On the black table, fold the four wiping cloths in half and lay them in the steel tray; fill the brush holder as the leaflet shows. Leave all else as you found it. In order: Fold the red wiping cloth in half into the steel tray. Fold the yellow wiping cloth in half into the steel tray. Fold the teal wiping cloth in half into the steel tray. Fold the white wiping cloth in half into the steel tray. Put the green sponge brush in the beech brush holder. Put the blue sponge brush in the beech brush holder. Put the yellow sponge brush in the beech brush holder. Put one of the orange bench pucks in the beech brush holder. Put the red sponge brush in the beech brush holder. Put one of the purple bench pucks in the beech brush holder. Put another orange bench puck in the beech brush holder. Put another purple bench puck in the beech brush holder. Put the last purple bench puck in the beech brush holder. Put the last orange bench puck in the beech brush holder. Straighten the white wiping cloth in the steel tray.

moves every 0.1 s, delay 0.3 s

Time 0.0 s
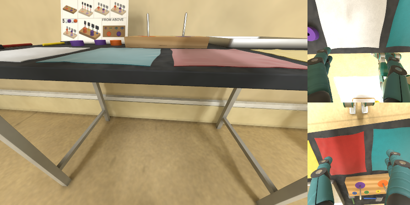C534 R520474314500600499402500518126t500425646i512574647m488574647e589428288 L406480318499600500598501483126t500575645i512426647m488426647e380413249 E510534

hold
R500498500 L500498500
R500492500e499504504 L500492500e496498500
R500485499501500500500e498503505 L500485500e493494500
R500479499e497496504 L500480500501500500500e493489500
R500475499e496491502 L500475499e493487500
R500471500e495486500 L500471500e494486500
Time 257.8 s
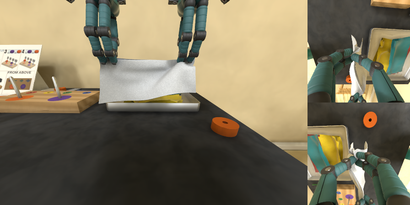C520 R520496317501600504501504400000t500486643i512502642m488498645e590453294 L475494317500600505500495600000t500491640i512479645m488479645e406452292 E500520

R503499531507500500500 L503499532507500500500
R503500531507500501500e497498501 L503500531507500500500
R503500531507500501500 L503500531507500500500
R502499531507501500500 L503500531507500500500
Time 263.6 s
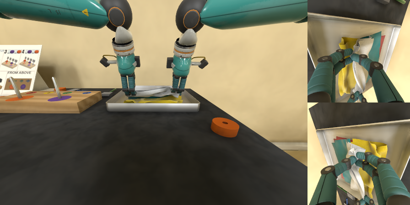C520 R523525351501587550499550413000t500486643i512501642m488498645e592469294 L478522351501587550501450587000t500491640i512479645m488479645e409467295 E500520

R500504491499500500500 L499504491
R500502494499500500500 L500503494499500500500
R500501497
L501501499
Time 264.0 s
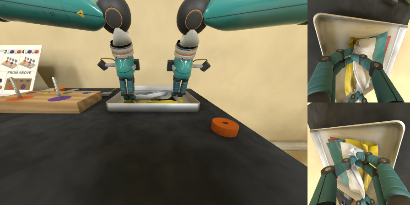C520 R523527346501588548499548412000t500486643i512501642m488498645e593470293 L478524347501588548501452588000t500490640i512479645m488479645e408468294 E500520

hold
hold
hold
Lt500489492
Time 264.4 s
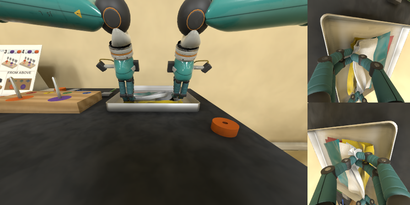C520 R523527345501588547499547412000t500486643i512501642m488498645e593470293 L478525345501588547501453588000t500490640i512478645m488479645e408469294 E500520

Rt500512495i500499500m500493495 Lt500496496i500511497m500510497
Rt500501500i500511503m500511500 Lt500515503i500505500m500505500
Rt500492502i500519504m500521501 Lt500528505i500501501m500501501
Rt500490503i500519504m500524502 Lt500530505i500499502m500498502
Rm500519501 Lt500525505
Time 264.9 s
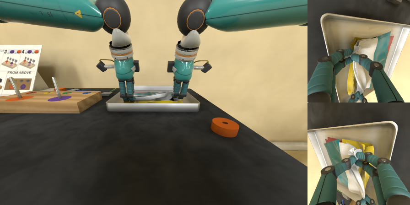C520 R523527345501588547499547412000t500486643i512502642m488498645e593470293 L478525345501588547501453588000t500491640i512479645m488479645e408469294 E500520

Ri500506501m500509501 Lt500510500m500498501
Lt500501499
hold
Rm500499500
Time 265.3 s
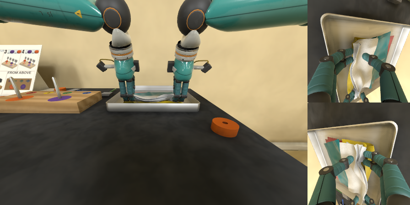C520 R523527345501588547499547412027t500478646i512521647m488521646e593470293 L478525345501588547501453588026t500523647i512479647m488480647e408469294 E500520

hold
hold
R500497497 L500497498499500500500t500501500i500499500m500499500
R500494495499500500500t500496500i500503500m500504500 L500494495t500504500i500497500m500496500
R500489493497500500500t500494500i500506500m500506500 L500490493498499500500t500507500i500493500m500493500
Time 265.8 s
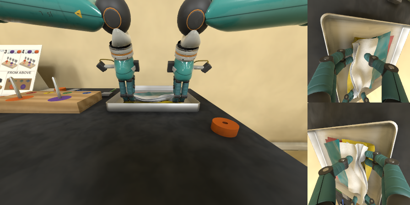C520 R523527345501588547499547412028t500477646i512522647m488522647e593470293 L478525345501588547501453588025t500522646i512479647m488480647e408469294 E500520

R500487491496500500500 L499488492496499500500
R500485492496500501500e501488500 L500485493496500500500
R500484494495500501500 L500485494496500500500
R500483496495500500500 L500484495495500500500e503487501
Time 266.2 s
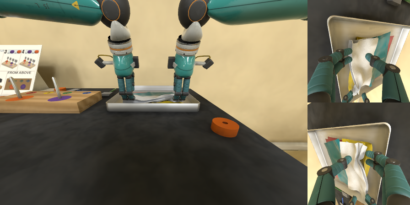C520 R523524342501590544499544410036t500473646i512525647m488526647e594469293 L478522343501590544500456590034t500526646i512475647m488475647e408468294 E500520

R500483496495500500500 L500483497494500500500
R500484496495500500500 L500484497494500500500
R500484497495500499500 L500485497495500500500
R499486497496500500500 L500487497496500501500
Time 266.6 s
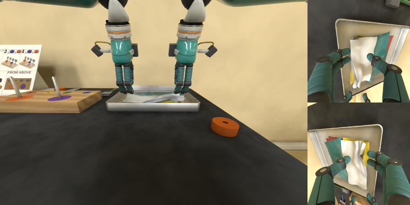C520 R523516339500593537499537407040t500471646i512528647m488528647e594463293 L478514340501593537501463593039t500529646i512472647m488473647e408462294 E500520

R500491498497500500500 L500490498497500500500
R501495499
hold
hold
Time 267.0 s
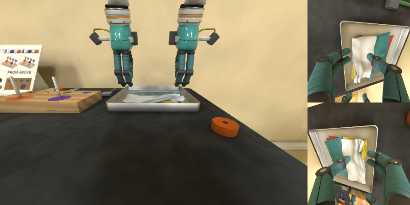C520 R523510338500595532499532405040t500471646i512528647m488528647e593460293 L478509338500595531501469595039t500529646i512472647m488473647e409459294 E500520

hold
R500502503497500500500t500501500i500498500m500499500 L500500500
R500504506494500500500
R500507510492500500500
R500509512490500500500
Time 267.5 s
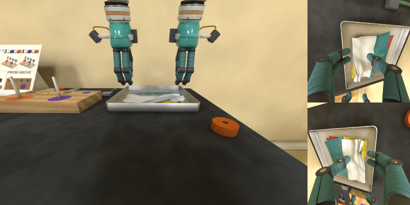C520 R523510338500595531499531405040t500471646i512528647m488528647e592460294 L478508338501595531501469595039t500529646i512472647m488473647e409459294 E500520

R500509513489500500500
R500509513489500500500
R501509513489500500500
R500510512489500500500
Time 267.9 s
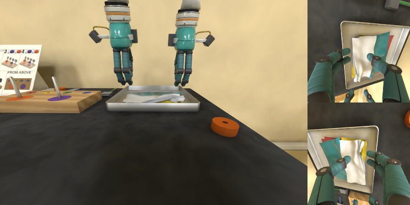C520 R523513342500598517499517402038t500472646i512526647m488527647e587462296 L478508338501595531501469595039t500529646i512472647m488473647e409459294 E500520

R500512510491500500500
R500514509493500500500
R501516507494500500500
R500517505495500500500
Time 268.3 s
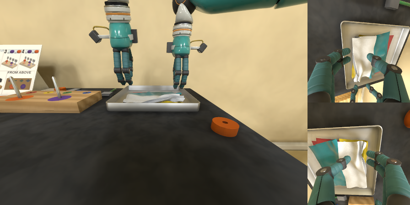C520 R524517346500600502499502400038t500472646i512526647m488527647e581464298 L478508338501595531501469595039t500529646i512472647m488473647e409459294 E500520

R500514503496500500500
R500511502497500500500
hold
R500502500
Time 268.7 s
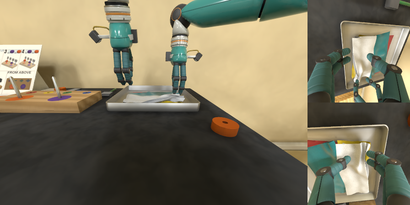C520 R524523349500600492499492400038t500472646i512526647m488527647e575467299 L478508338501595531501469595039t500529646i512472647m488473647e409459294 E500520

hold
hold
R500500501t500506500i500495500m500494500
R500501502
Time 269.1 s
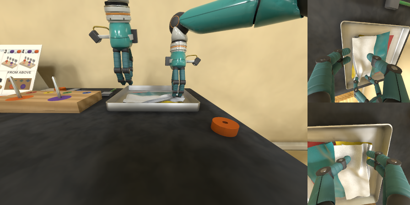C520 R524526349500599489499489401038t500472646i512526647m488527647e573469300 L478508338501595531501469595039t500529646i512472647m488473647e409459294 E500520

R501502503501500499500t500506500i500495500m500494500
R501503504t500504499i500497499m500497499
R500503503t500509497i500493498m500493498
R500504501t500501500i500499500m500499500
R500505500
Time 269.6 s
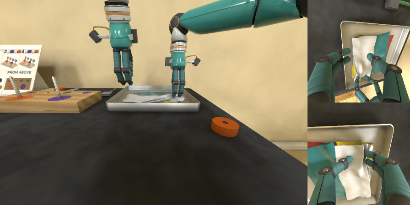C520 R524527350500599490499490401028t500477646i512522647m488522647e572469300 L478508338501595531501469595039t500529646i512472647m488473647e409459294 E500520

R500505500
R500505501
R500505501
R500504500
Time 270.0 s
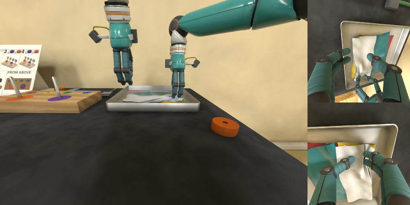C520 R524528351500599490499490401021t500481645i512519646m488519646e572470300 L478508338501595531501469595039t500529646i512472647m488473647e409459294 E500520

R500503500
hold
hold
hold
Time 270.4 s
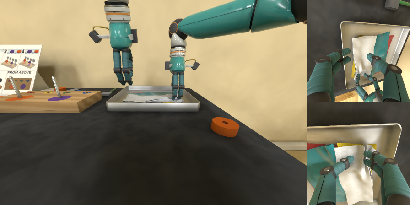C520 R524531351501599490499490401023t500480646i512520646m488520647e571471300 L478508338501595531501469595039t500529646i512472647m488473647e409459294 E500520

hold
R500501500
R500502500
hold
R500502500
hold
Ri500501501
